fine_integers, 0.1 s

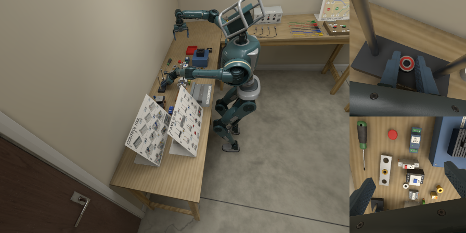R 537 -363 1113, 2 -3 -100, -95 -30 -1, 110. L 677 4 855, 78 12 -62, 16 -99 0, 24. Base. Camera 117 1189 1912, 26 -59 -76, -96 -22 -16
53673,-36313,111275,25204,-18443,523,11000,67734,450,85528,-27557,-2211,-13412,2402,0,0,0

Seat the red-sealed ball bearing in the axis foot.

53694,-36297,111238,25201,-18443,517,11000,67738,452,85435,-27647,-2265,-13360,3502,-5,8,0
